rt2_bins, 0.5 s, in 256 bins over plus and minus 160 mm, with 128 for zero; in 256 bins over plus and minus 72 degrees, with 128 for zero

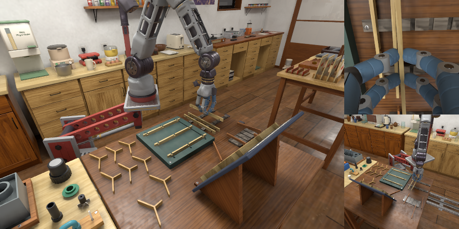R 617 -280 874, 0 0 -100, 85 53 0, 1, tips 19 -9 146, 18 8 146, -18 9 146, -18 -8 146. Base. Camera 356 -1079 1335, 10 86 -50, 99 -13 -2

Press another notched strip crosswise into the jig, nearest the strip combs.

0 66 81 122 128 128 128 255 128 128 128 128 128 128 128 128 128 128 128 128 128 128 128
